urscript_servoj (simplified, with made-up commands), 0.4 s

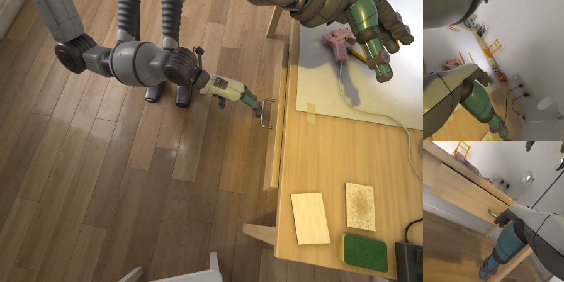R joints 56 0 -74 106 18 -50 4, 377 438 -1, 9 41 -91, 20 89 42, 119, tips 21 -14 152, 30 130 153, 6 130 154. L joints 50 119 -28 140 -126 108 47, 438 664 397, 57 76 -32, 82 -49 29, 119, tips 21 13 152, 30 -130 154, 6 -130 154. Torso joints 286. Camera 761 396 723, -32 -4 -95, -17 99 1
right: servoj([0.9807, -0.0051, -1.2862, 1.8561, 0.3062, -0.8669, 0.0634])
right: rq_move(0)
right: set_thumb([0.021, -0.014, 0.152])
right: set_index([0.030, 0.130, 0.153])
right: set_middle([0.006, 0.130, 0.154])
left: servoj([0.8808, 2.0732, -0.4885, 2.4508, -2.2029, 1.8768, 0.8229])
left: rq_move(0)
left: set_thumb([0.021, 0.013, 0.152])
left: set_index([0.030, -0.130, 0.154])
left: set_middle([0.006, -0.130, 0.154])
set_torso([0.286])

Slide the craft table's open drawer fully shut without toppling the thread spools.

right: servoj([1.0599, -0.0529, -1.3570, 1.7783, 0.2808, -0.8309, 0.1701])
right: set_middle([0.005, 0.138, 0.152])
left: servoj([0.8810, 2.0732, -0.4915, 2.4496, -2.2047, 1.8737, 0.8225])
